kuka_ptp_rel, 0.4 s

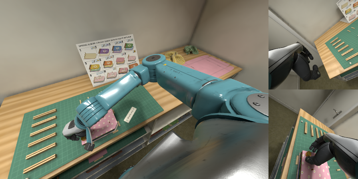R joints 85 20 -97 118 43 -63 56, 387 55 69, 0 0 -100, 61 79 0, 28, tips 18 24 125, 24 66 126, 7 67 125. L joints 59 109 -19 123 104 -77 27, 362 417 355, 0 0 -100, -100 0 0, 13, tips 17 -27 107, 17 -67 108, 6 -44 74. Torso joints 285. Base. Head -37 47. Camera 140 -48 519, 54 -41 -73, -60 -80 0

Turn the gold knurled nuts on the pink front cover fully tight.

R: PTP_REL {A1 6.47, A2 1.02, A3 -3.28, A4 -12.46, A5 33.92, A6 18.01, A7 -50.08}
R: GRIP(24.6)
R: SET_thumb({thumb_x -0.8, thumb_y 1.3, thumb_z 0.1})
L: PTP_REL {A1 0.06, A2 0.03, A3 -0.06, A4 0.01, A5 0.02, A6 0.02, A7 -0.02}
